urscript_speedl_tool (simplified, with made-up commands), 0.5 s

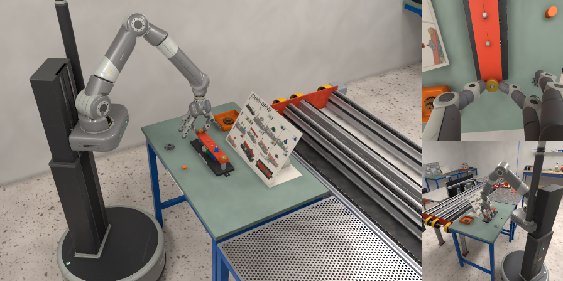R -57 1254 1770, 0 100 0, -94 0 -33, 24, tips 0 -26 176, 30 95 176, 0 22 178, -30 96 176. Base. Camera 1352, 0 60 80, 100 0 0

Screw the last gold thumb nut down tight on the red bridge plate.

speedl(in_tool([-0.001, 0.001, 0.001, 0.01, 0.00, 0.24]), a=5)
rq_move(200)
set_thumb([0.000, -0.012, -0.001])
set_index([0.000, 0.004, -0.002])
set_middle([0.000, 0.012, 0.000])
set_ring([0.000, 0.004, -0.002])
set_base([0.000, 0.000, 0.000])
